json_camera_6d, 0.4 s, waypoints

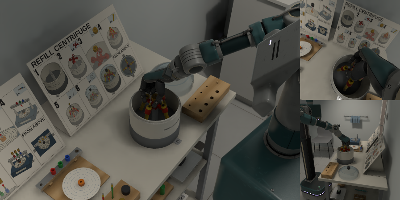R -2 4 1360, -18 84 50, -80 -42 42, 13, tips 15 26 124, 15 65 126, 6 44 74, -9 40 65, -22 40 58. Base. Camera 1169, 1 -68 -74
{"arm": {"position": [-0.002, 0.004, 1.360], "rotation": [-0.570, 0.327, -0.754, -0.801, -0.425, 0.421], "gripper": 0.013, "thumb": [0.015, 0.026, 0.124], "index": [0.015, 0.065, 0.126], "middle": [0.006, 0.044, 0.074], "ring": [-0.009, 0.040, 0.065], "little": [-0.022, 0.040, 0.058]}, "base": [0.000, 0.000, 0.000]}

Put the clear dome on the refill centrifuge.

{"arm": {"position": [0.013, -0.045, 1.344], "rotation": [-0.576, 0.335, -0.746, -0.798, -0.426, 0.426], "gripper": 0.019, "thumb": [0.015, 0.021, 0.124], "index": [0.015, 0.072, 0.126], "middle": [0.006, 0.044, 0.073], "ring": [-0.009, 0.040, 0.065], "little": [-0.021, 0.039, 0.059]}, "base": [0.000, 0.000, 0.000]}
